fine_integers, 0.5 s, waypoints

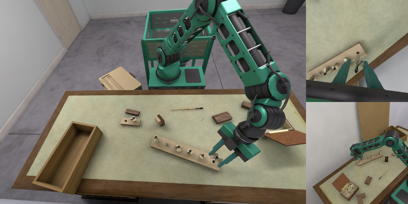R 862 138 84, 18 -29 -94, 86 51 1, 42. Camera 1046 -73 726, -60 -9 -79, -5 100 -8
86197,13827,8400,13952,24577,-2337,4245

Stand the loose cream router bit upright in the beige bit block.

86252,13741,6023,13920,24557,-2404,3262
